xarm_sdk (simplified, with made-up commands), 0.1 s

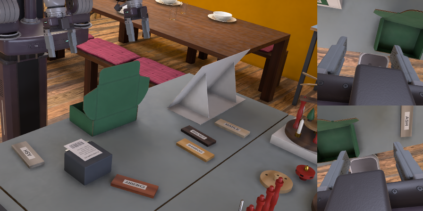R 487 -191 345, 31 -1 -95, 0 -100 1, 79. L 483 187 343, 33 1 -94, 3 -100 0, 79. Base. Camera 1610 -957 845, -58 68 -45, 72 69 12
right.set_servo_cartesian([487.3, -191.1, 344.6, 179.3, -18.1, 0.1])
right.set_gripper_position(717)
left.set_servo_cartesian([483.3, 187.1, 343.2, 179.7, -19.5, 1.7])
left.set_gripper_position(714)
base.move(0.0, 0.0, 0.0)

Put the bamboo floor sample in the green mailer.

right.set_servo_cartesian([484.8, -191.1, 345.5, 179.3, -18.3, 0.1])
left.set_servo_cartesian([480.8, 187.2, 344.1, 179.7, -19.6, 1.7])
base.move(10.1, 0.0, 0.0)
